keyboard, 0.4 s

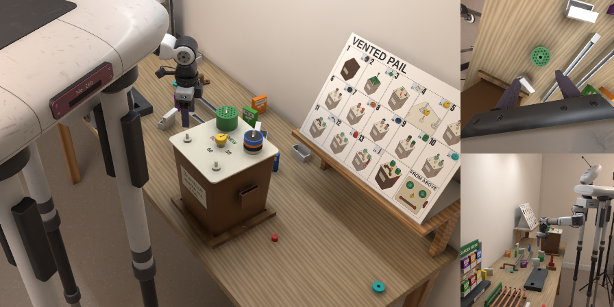R -114 967 1298, 0 100 -1, 14 1 99, 70. Base. Camera 1117, 1 65 76, 100 -1 0

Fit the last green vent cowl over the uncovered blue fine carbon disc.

> a10 f50 w15 q2
